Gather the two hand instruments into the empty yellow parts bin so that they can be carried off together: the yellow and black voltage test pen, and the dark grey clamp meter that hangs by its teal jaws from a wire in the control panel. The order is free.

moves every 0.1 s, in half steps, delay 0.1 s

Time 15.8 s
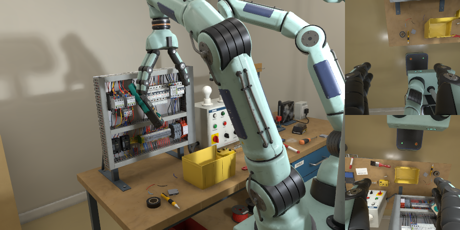C514 R563531562500600500419500441152t500408677i515590678m485590678e631500518 L494527486500600500581500559152t500592677i515409678m485409678e531497416

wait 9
R502500501 L500502500
R511500505 L500514507t500496500i500504500m500504500
R525500508 L499532513499500502500t500493500i500508500m500508500
R544500515 L499556525498502503500t500490500i500510500m500510500
R559498522 L498574534497502505500t500490500i500510500m500510500
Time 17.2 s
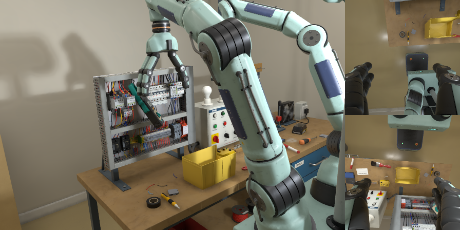C514 R566531563500600500419500441152t500408677i515590678m485590678e633499518 L494531487500600500581501559152t500588677i515414678m485414678e531497416

R575498527 L497590540496502507500t500491500i500510500m500510500
R583500529 L496598545498502508500t500493500i500510500m500510500
R578500529 L496602545499502506500t500494500i500511500m500511500
R567500525 L496602545499504506500t500494500i500511500m500511500
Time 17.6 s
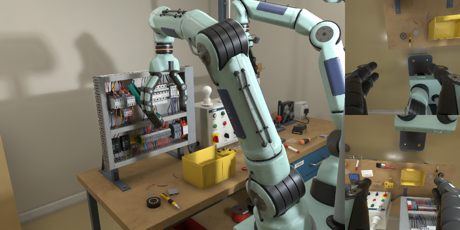C514 R581531569500600500419500441152t500408677i515590678m485590678e646497518 L493549496495600496581506558127t500576677i515427678m485427678e530498418

R548500518 L495604544497504505500t500493500i500511500m500511500
R530500512 L495602544498502508500t500493500i500511500m500511500
R515500507 L495602544498502508500t500492500i500511500m500511500
L496604545499502506500t500492500i500511500m500511500
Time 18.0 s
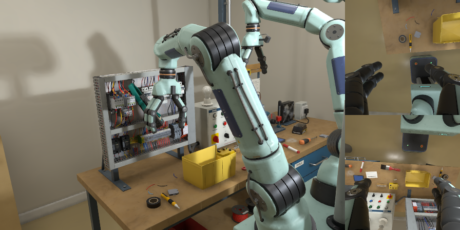C514 R592531573500600500419500441152t500408677i515590678m485590678e654496518 L492572505491599493582511556106t500568677i515440678m485440678e527499426

R500500500 L496606542499502506500t500491500i500512498m500512498
L495604539499504506500t500491500i500512493m500512493
L495606535499504506500t500491500i500512488m500512488
L497608531499502506500t500491499i500510484m500510484
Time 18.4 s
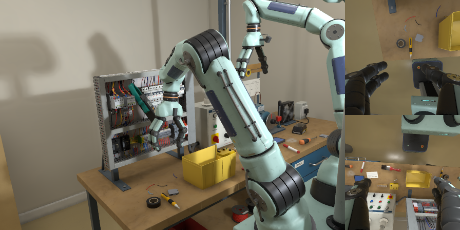C514 R593531573500600500419500441152t500408677i515590678m485590678e654496518 L491594514487599490583516554081t500558677i515455676m485455676e522502438

L499608525499502506500t500491497i500510488m500510488
L497610520499502506500t500490492i500509494m500509494
L498612515500502504500t500490487i500504498m500504498
L499610513500502504500t500490485i500504500m500504500e472538553
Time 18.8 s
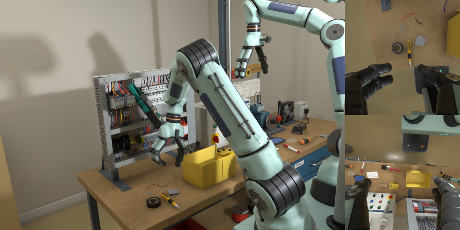C514 R593531573500600500419500441152t500408677i515590678m485590678e654496518 L490618520483598488583521552056t500546674i515468660m485468660e518508451

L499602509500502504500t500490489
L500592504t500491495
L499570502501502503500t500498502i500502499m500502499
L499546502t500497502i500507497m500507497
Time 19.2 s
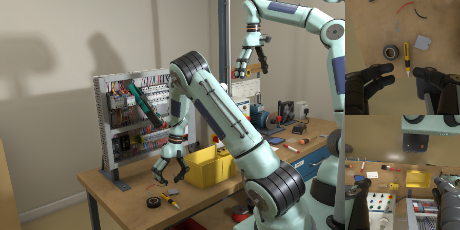C514 R593531573500600500419500441152t500408677i515590678m485590678e654496518 L490640522480597487583524551039t500533659i515472660m485472660e513516462

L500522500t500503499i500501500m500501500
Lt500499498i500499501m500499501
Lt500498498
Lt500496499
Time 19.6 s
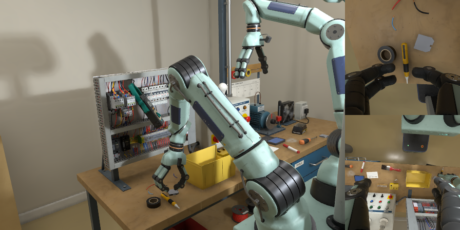C514 R593531573500600500419500441152t500408677i515590678m485590678e654496518 L490646522479597487583524551036t500533659i515474660m485474660e512519465

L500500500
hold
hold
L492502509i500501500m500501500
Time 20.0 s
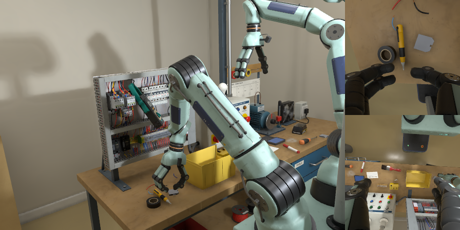C514 R593531573500600500419500441152t500408677i515590678m485590678e654496518 L490646522479597488583524551034t500530658i515473660m485473660e512519465

L483504520501500498500t500497499i500502499m500502499
L470506533502498497500t500499500i500501500m500501500
L460508543502498497500t500499500i500501500m500501500
L454512549502498497500t500498499i500502499m500502499
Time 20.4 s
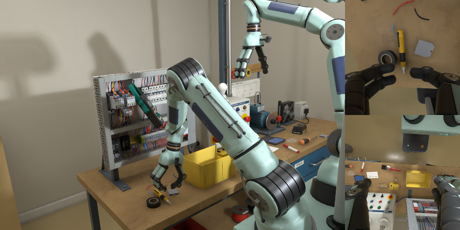C514 R593531573500600500419500441152t500408677i515590678m485590678e654496518 L487647526481597488583523551031t500528658i515474660m485474660e510522468

L454516552503498495500t500500501i500501500m500501500
L464528539t500500501
L479540522t500500501i500499501m500499501
L492538509
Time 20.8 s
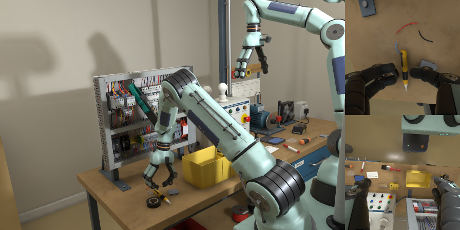C514 R593531573500600500419500441152t500408677i515590678m485590678e654496518 L478651536484598489583519553030t500527659i515475660m485475660e506530474

L498530503
L500524500
L501520498
L500512500e490508496
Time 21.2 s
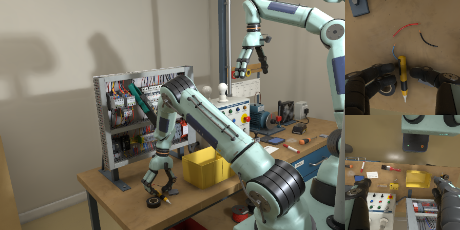C514 R593531573500600500419500441152t500408677i515590678m485590678e654496518 L477658537484598489583520553030t500527659i515475660m485475660e505535478

L498510499500498500500t500497501i500504500m500504500e492508498
Lt500495501i500505500m500505500
Li500505500m500505500
Li500505500m500505500
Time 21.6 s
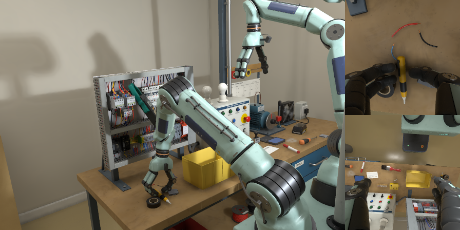C514 R593531573500600500419500441152t500408677i515590678m485590678e654496518 L477659538485598490583518553024t500524658i515477660m485477660e503535476

Lt500498501i500505500m500505500
Lt500498501i500505500m500505500
Lt500497500i500499500m500505500
Lt500496500i500498500m500505500
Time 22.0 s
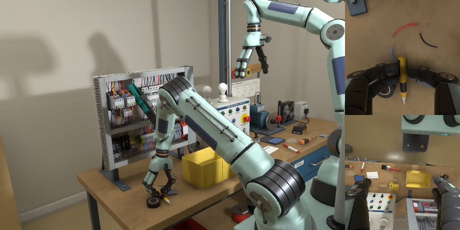C514 R593531573500600500419500441152t500408677i515590678m485590678e654496518 L477659538485598490583518553015t500520659i515483660m485483660e503536477

Lt500496500m500500499
Lt500499499i500503499m500501499
Lt500498498i500505498m500503498
hold
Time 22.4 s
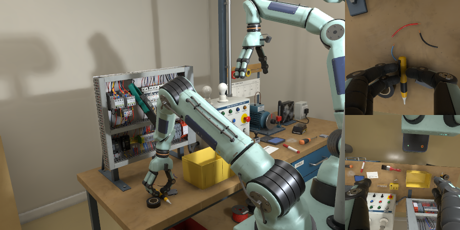C514 R593531573500600500419500441152t500408677i515590678m485590678e654496518 L477659538485598490583518553013t500518659i515481660m485484660e503536477

L499506497i500503499
Li500502500
hold
hold
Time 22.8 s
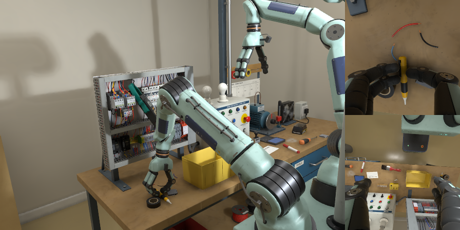C514 R593531573500600500419500441152t500408677i515590678m485590678e654496518 L477659538485598490582518554012t500519658i515484659m485485660e503536477

L499504497t500499500i500501500m500501500
L498502499500500500500t500499500i500500499m500500501
L496504500503502495500t500501500i500499500m500499500
L492504502506502490500
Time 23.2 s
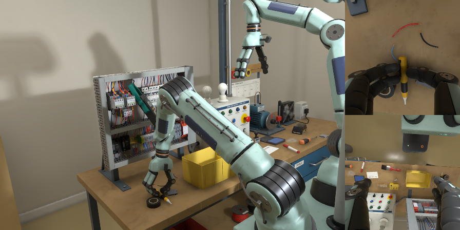C514 R593531573500600500419500441152t500408677i515590678m485590678e654496518 L477659538485598491583518553012t500519658i515484659m485485660e503536477

L493506503507500488500t500502500i500498500m500498500
L496508502506500490500t500502500m500498500
L499506502t500504500i500497500m500496500
L500506500
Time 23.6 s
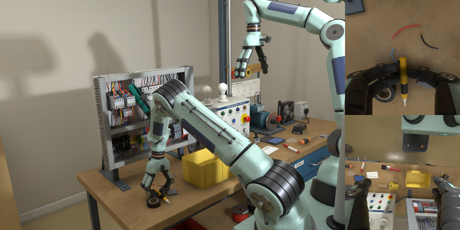C514 R593531573500600500419500441152t500408677i515590678m485590678e654496518 L475660538493600495584509554016t500521658i515482659m485483660e499537473

Lt500503500
Lt500503501m500499500
Lm500501500
Lt500496501i500503500m500503500
Lt500495501i500504500m500505500
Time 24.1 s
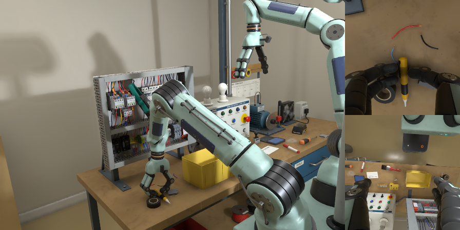C514 R593531573500600500419500441152t500408677i515590678m485590678e654496518 L475660538493600496584508554020t500523657i515480660m485480660e498538473

Lt500495501m500505500
Lt500501501i500501501m500500501
Lt500500499i500501500m500501499
Lt500498499i500502499m500502498
hold
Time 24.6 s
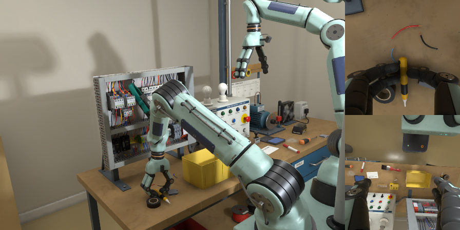C514 R593531573500600500419500441152t500408677i515590678m485590678e654496518 L476660538493600496584508554015t500520658i515483660m485483660e498538473

Lm500502499
hold
hold
L501488498
L504472500500498500500
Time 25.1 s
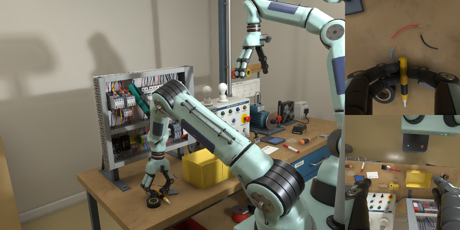C514 R593531573500600500419500441152t500408677i515590678m485590678e654496518 L476661538493600495584509554014t500520657i515483660m485483659e498538473

L514450508500494500500
L524434515500490500500t500497499i500503499m500502500
L532420520502486501500t500496499m500503500
L538412523503484499500t500496498i500504499m500503499
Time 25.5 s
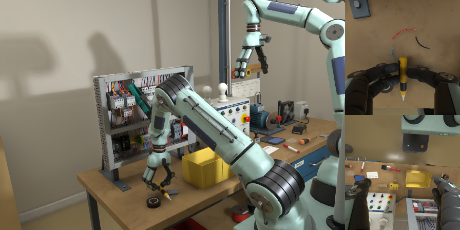C514 R593531573500600500419500441152t500408677i515590678m485590678e654496518 L478651540493600495582508557013t500519658i515483659m485484659e502532471

L543408526501482498500t500495498m500504499
L546410528500480500500i500504499e531468495
L557420533502476501500t500494497e532474501
L566432538503472499500e539478510
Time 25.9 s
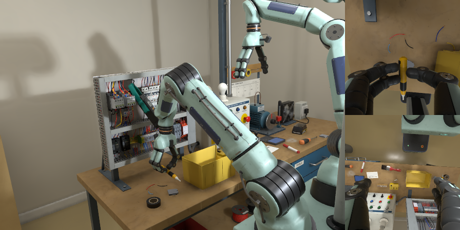C514 R593531573500600500419500441152t500408677i515590678m485590678e654496518 L487632545493600496573507568012t500519659i515484659m485485660e509524469

L573448542503468499500
L577462547503466499500
L580480546503464499500
L580492546504464500500
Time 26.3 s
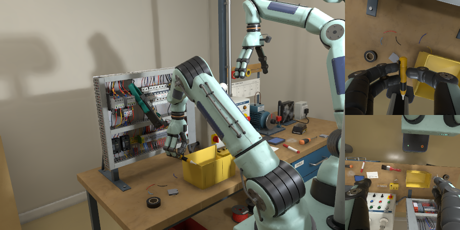C514 R593531573500600500419500441152t500408677i515590678m485590678e654496518 L503620554494600497555505583012t500519659i515484660m485485660e518520473

L580500546504464500500
L578502545505466499500
L573504542505468499500e532510531
L564504537504472500500e527510528
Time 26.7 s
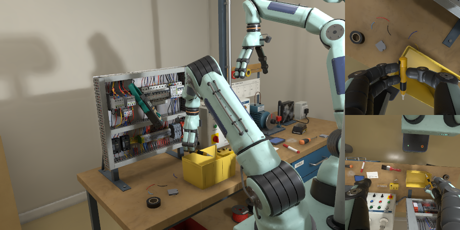C514 R593531573500600500419500441152t500408677i515590678m485590678e654496518 L520619564495600499531503595012t500519659i515484660m485485660e527521481

L546504528503480499500
L531502519503486499500
L516502508
L505498503
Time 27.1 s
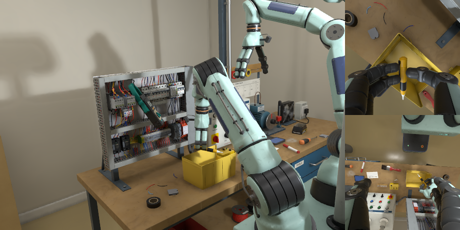C514 R593531573500600500419500441152t500408677i515590678m485590678e654496518 L530620570495600500516501599012t500519659i515484660m485485660e532522486

hold
hold
L497514498499496497500
L495534497500494496500
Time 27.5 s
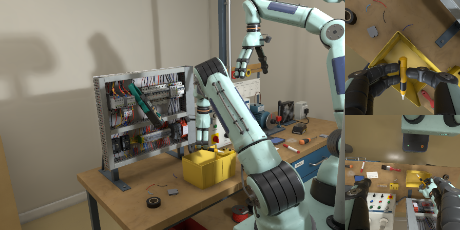C514 R593531573500600500419500441152t500408677i515590678m485590678e654496518 L532620571495600501514500599012t500519659i515484660m485485660e533522486

L495560497500494496500
L498580499
L500594500t500493495m500502499
L498598499
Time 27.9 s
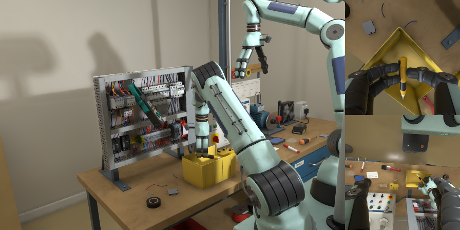C514 R593531573500600500419500441152t500408677i515590678m485590678e654496518 L531629570497600500510500599012t500519659i515484660m485485660e531526489

L499586497
L501568498e489530519
L502548501
L500534500
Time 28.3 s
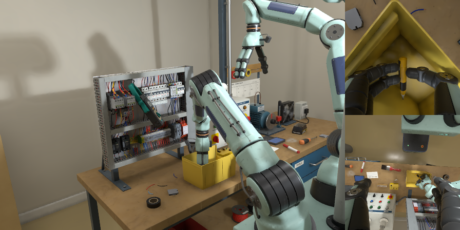C514 R593531573500600500419500441152t500408677i515590678m485590678e654496518 L531650570497600500510500599012t500519659i515484660m485485660e529534495

L498526499
L500522500t500495497i500503500m500502500
Lt500498499i500501500m500501500e507504507
L500504500t500501500i500500499m500499500
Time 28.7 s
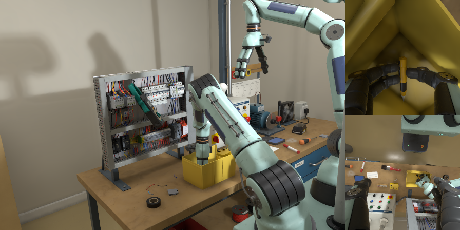C514 R593531573500600500419500441152t500408677i515590678m485590678e654496518 L531656570497600500510500599012t500519659i515484660m485485660e528537497

Lt500505502i500497500m500496500
Lt500506501i500495500m500494500
Lt500506500i500494500m500493500
Lt500504500i500495500m500495500
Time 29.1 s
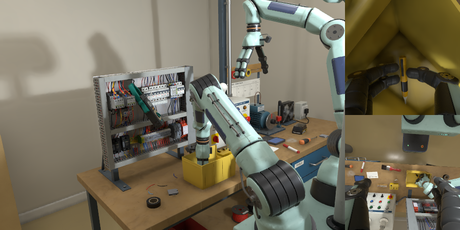C514 R593531573500600500419500441152t500408677i515590678m485590678e654496518 L531657570497600500510500599015t500520659i515482660m485482660e529537497

hold
hold
hold
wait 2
Rt500503500i500497500m500497500 L503486502
